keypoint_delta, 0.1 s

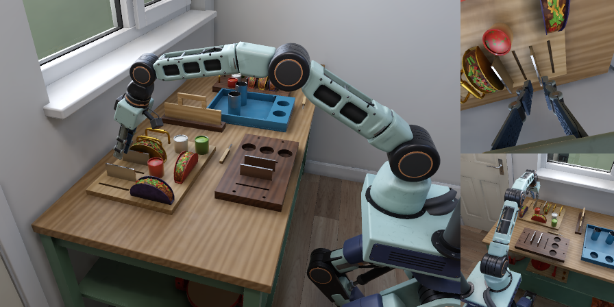R -307 582 917, -37 92 12, -31 0 -95, 22. Base. Camera 707, 1 54 84, 100 -2 0

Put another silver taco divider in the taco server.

R493509499497498500497498500 B500500500
